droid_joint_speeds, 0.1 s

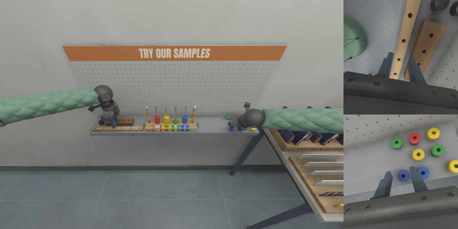R joints 92 68 -122 122 -145 51 79, 699 -375 51, 57 0 -82, 0 -100 0, 41. L joints 76 59 -94 110 78 -78 -38, 705 326 61, 0 0 -100, 100 0 0, 34. Torso joints 760. Base. Head 0 44. Camera 144 -2 672, 72 -1 -70, -1 -100 0

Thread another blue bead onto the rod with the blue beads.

[-0.01, 0.01, 0.00, -0.02, 0.00, -0.02, -0.01, 0.63, 0.00, 0.00, 0.00, 0.00, 0.00, 0.00, 0.00, 0.69, 0.003, 0.000, 0.000, 0.00, 0.00, 0.00]
